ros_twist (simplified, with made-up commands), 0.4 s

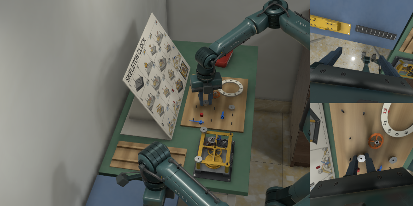R 474 -277 32, -1 -1 -100, -95 -32 1, 22. L 516 307 172, 0 0 -100, 0 -100 0, 110. Base. Camera 323 913 1139, 21 -70 -68, -97 -22 -7

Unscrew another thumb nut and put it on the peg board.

right_twist: {linear: {x: 0.000, y: -0.002, z: -0.020}, angular: {x: 0.01, y: 0.01, z: -0.25}}
right_gripper: {position: 0.000}
left_twist: {linear: {x: 0.000, y: 0.000, z: 0.000}, angular: {x: 0.00, y: 0.00, z: 0.00}}
left_gripper: {position: 0.110}
cmd_vel: {linear: {x: 0.000, y: 0.000}, angular: {z: 0.000}}
